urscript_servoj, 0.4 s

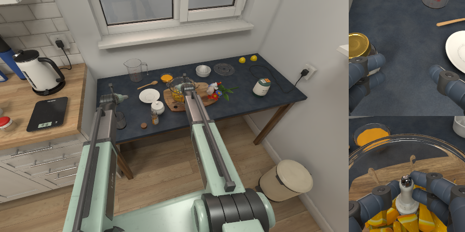R joints 9 79 171 -2 -23 90, 821 -294 120, 81 -14 -57, -15 -99 3, 9, tips 0 -14 145, 12 11 146, -12 13 147. L joints -4 83 132 0 -33 90, 784 120 151, 76 -5 -64, -7 -100 0, 50, tips 0 34 145, 12 -33 146, -12 -33 146. Torso joints 626. Camera 34 -21 830, 60 -17 -78, -27 -96 0
servoj([0.1557, 1.3731, 0.171, -0.0315, -0.4060, 1.5731]) # right
rq_move(237) # right
set_thumb([0.000, -0.014, 0.145]) # right
set_index([0.012, 0.011, 0.146]) # right
set_middle([-0.012, 0.013, 0.147]) # right
servoj([-0.0674, 1.4497, 0.132, -0.0004, -0.5771, 1.5710]) # left
rq_move(154) # left
set_thumb([0.000, 0.034, 0.145]) # left
set_index([0.012, -0.033, 0.146]) # left
set_middle([-0.012, -0.033, 0.146]) # left
set_torso([0.626])

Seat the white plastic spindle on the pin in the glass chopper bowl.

servoj([0.1560, 1.3647, 0.173, -0.0314, -0.3983, 1.5729]) # right
rq_move(255) # right
set_thumb([0.000, -0.004, 0.141]) # right
set_index([0.012, 0.004, 0.143]) # right
set_middle([-0.012, 0.003, 0.143]) # right
servoj([-0.0755, 1.4557, 0.130, -0.0093, -0.6021, 1.6183]) # left
rq_move(152) # left
set_thumb([0.000, 0.036, 0.145]) # left
set_index([0.012, -0.035, 0.146]) # left
set_middle([-0.012, -0.035, 0.146]) # left
